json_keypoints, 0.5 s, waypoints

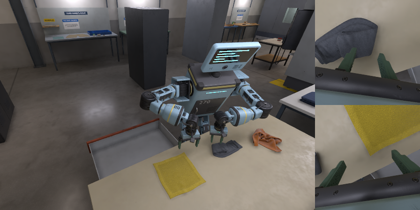R 409 -303 934, 0 0 -100, -6 -100 0, 110. L 388 -73 907, 3 6 -100, -44 -90 -6, 52. Base. Camera 1110 -700 1756, -81 21 -54, 23 97 2
{"right": {"points": [408.8, -302.4, 1053.8, 412.5, -237.9, 933.7, 404.6, -367.5, 934.0]}, "left": {"points": [384.8, -80.1, 1027.1, 372.1, -105.3, 905.0, 403.6, -41.0, 909.6]}, "base": [0.0, 0.0, 0.000]}

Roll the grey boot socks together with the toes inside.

{"right": {"points": [408.9, -302.4, 1053.8, 412.5, -237.9, 933.6, 404.5, -367.7, 934.0]}, "left": {"points": [396.5, -82.9, 961.3, 386.3, -108.0, 839.0, 413.2, -41.6, 844.2]}, "base": [-0.1, -0.1, 0.000]}
